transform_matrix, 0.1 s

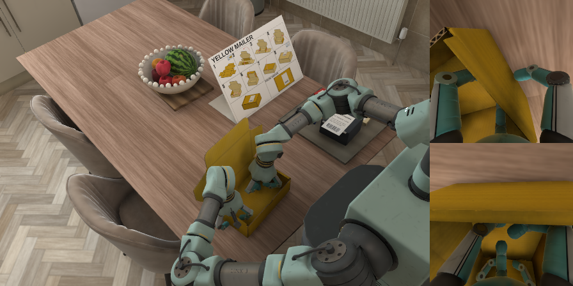R 476 -6 16, 9 10 -99, -90 43 -3, 10, tips 0 1 145, 17 10 108, -16 9 108. L 450 143 18, -5 -10 -99, -12 99 -9, 44, tips 0 32 133, 25 -15 133, -24 -16 133. Base. Camera -47 526 1127, 54 -38 -75, -66 -75 -9
right matrix: -0.424 -0.902 0.086 0.476 -0.896 0.431 0.103 -0.006 -0.130 -0.033 -0.991 0.016; gripper: 0.010; thumb: 0.000 0.001 0.145; index: 0.017 0.010 0.108; middle: -0.016 0.009 0.108
left matrix: -0.992 -0.119 -0.045 0.450 -0.114 0.989 -0.097 0.143 0.056 -0.091 -0.994 0.018; gripper: 0.044; thumb: 0.000 0.032 0.133; index: 0.025 -0.015 0.133; middle: -0.024 -0.016 0.133
base: 0.000 0.000 0.000

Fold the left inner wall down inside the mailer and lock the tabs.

right matrix: -0.426 -0.901 0.079 0.474 -0.896 0.433 0.096 -0.008 -0.121 -0.030 -0.992 -0.001; gripper: 0.027; thumb: 0.000 -0.026 0.156; middle: -0.016 0.010 0.108
left matrix: -0.988 -0.123 -0.095 0.451 -0.114 0.989 -0.092 0.146 0.105 -0.080 -0.991 0.014; gripper: 0.026; thumb: 0.000 0.033 0.133; index: 0.020 -0.011 0.132; middle: -0.020 -0.011 0.132
